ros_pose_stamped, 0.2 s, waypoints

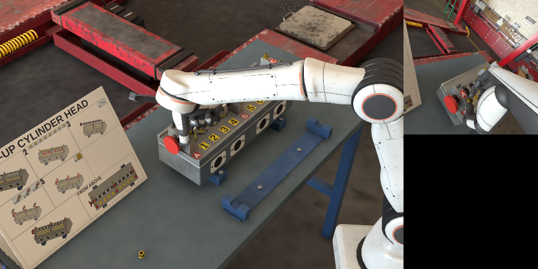R 580 -243 188, -1 0 -100, -22 -98 0, 7, tips 24 45 154, 27 83 157, 9 63 99, -14 59 88, -31 58 79. Base. Camera 478 805 1178, 5 -73 -68, -100 -7 0
pose: {position: {x: 0.5803, y: -0.2432, z: 0.1875}, orientation: {x: 0.994, y: -0.111, z: -0.003, w: 0.002}}
gripper: {position: 0.0072}
thumb: {thumb_x: 0.0239, thumb_y: 0.0449, thumb_z: 0.1544}
index: {index_x: 0.0268, index_y: 0.0834, index_z: 0.1572}
middle: {middle_x: 0.0095, middle_y: 0.0633, middle_z: 0.0989}
ring: {ring_x: -0.0140, ring_y: 0.0592, ring_z: 0.0882}
little: {little_x: -0.0309, little_y: 0.0577, little_z: 0.0793}
base: {forward: 0.0000, left: 0.0000, turn_left: 0.000}

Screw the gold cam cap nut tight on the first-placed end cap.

pose: {position: {x: 0.5806, y: -0.2435, z: 0.1877}, orientation: {x: 0.993, y: -0.114, z: -0.002, w: -0.001}}
gripper: {position: 0.0011}
thumb: {thumb_x: 0.0109, thumb_y: 0.0499, thumb_z: 0.1544}
index: {index_x: 0.0378, index_y: 0.0784, index_z: 0.1572}
middle: {middle_x: 0.0094, middle_y: 0.0632, middle_z: 0.0990}
ring: {ring_x: -0.0142, ring_y: 0.0591, ring_z: 0.0875}
little: {little_x: -0.0299, little_y: 0.0578, little_z: 0.0783}
base: {forward: 0.0004, left: 0.0002, turn_left: 0.000}
